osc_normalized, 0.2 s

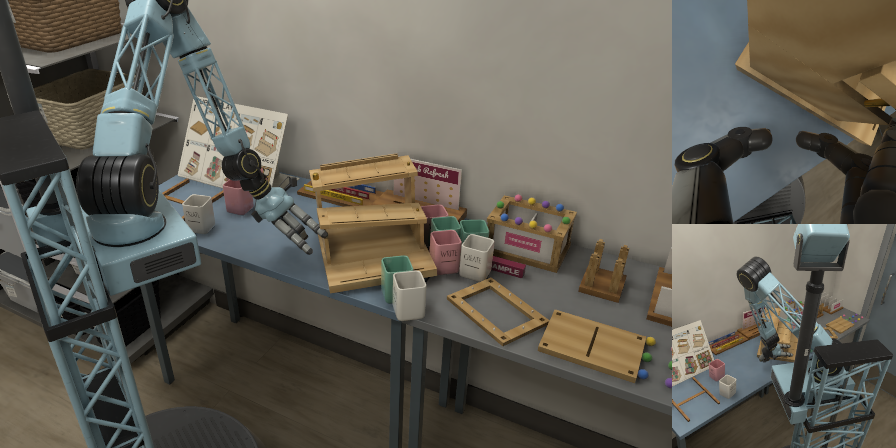R 528 101 63, 43 -25 -87, 1 -96 28, 28, tips 0 -26 158, 30 130 151, 0 25 160, -30 124 157. Base. Camera -137 -1249 1020, 43 74 -52, 85 -52 -3

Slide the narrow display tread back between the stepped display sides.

[-0.021, 0.014, 0.003, 0.000, 0.000, 0.000, 0.63, 0.000, 0.000, 0.000, 0.000, 0.000, 0.000, 0.000, 0.000, 0.000, 0.000, 0.000, 0.000, 0.000, 0.000, 0.000]
